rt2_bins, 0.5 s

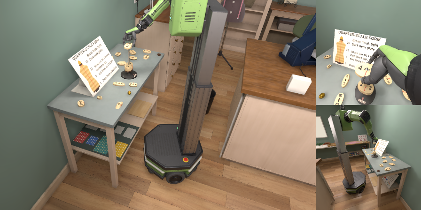R 376 -298 1045, 20 45 -87, 92 -38 2, 33, tips 14 13 124, 15 78 125, 6 45 63, -10 43 55. Base. Camera 379 1326 1811, -12 -76 -64, -99 11 6

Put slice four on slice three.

0 128 128 107 128 128 128 208 128 128 128 128 128 128 128 128 128 128 128 128 128 128 128
